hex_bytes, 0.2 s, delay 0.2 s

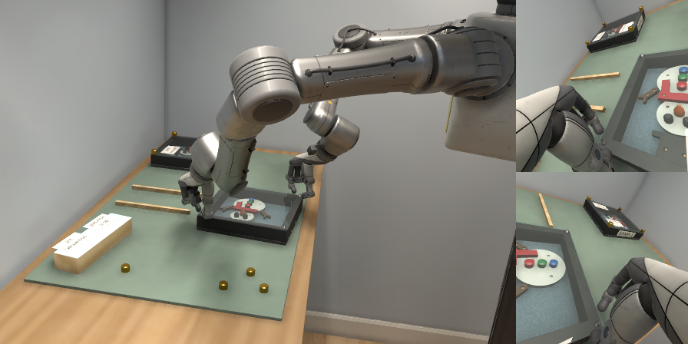R 147 582 1405, -10 99 -6, -55 -1 84, 18, tips 15 20 122, 19 61 124, 7 48 68, -11 47 60. L -105 582 1238, 9 99 7, 55 1 -83, 13, tips 16 -30 123, 18 -70 124, 7 -49 68, -11 -47 60. Base. Camera 635, 2 35 94, 100 -6 0

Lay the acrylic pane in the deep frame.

8008008008047FA7FFCDF8017EA8057EE87A8097FA7EF8497FB7FD828800800800800800800C9E7F984A7FF7F97AF8058007FC82980080181D800800800
